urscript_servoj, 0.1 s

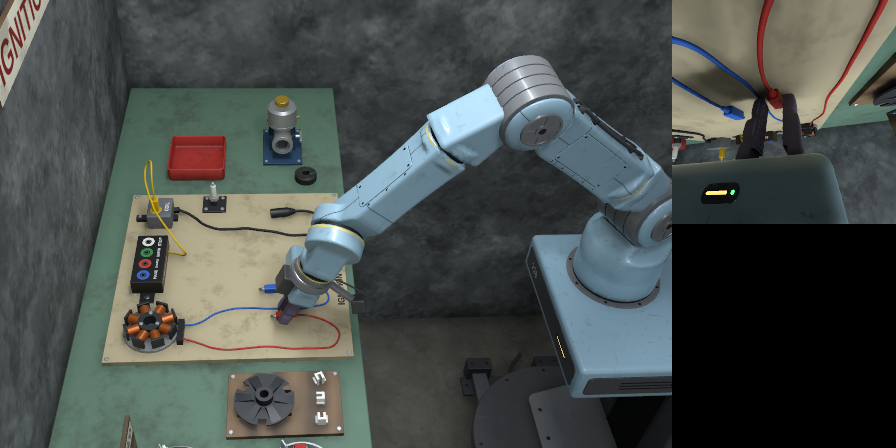R joints -22 43 -14 99 13 19 -9, 659 119 17, 40 2 -92, -3 100 1, 19. Torso joints 494. Camera 669 916 977, -8 -72 -69, -100 6 4
servoj([-0.3837, 0.7492, -0.2458, 1.7227, 0.2309, 0.3371, -0.1589])
rq_move(189)
set_torso([0.494])

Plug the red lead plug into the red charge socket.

servoj([-0.3828, 0.7507, -0.2446, 1.7230, 0.2318, 0.3348, -0.1587])
rq_move(255)
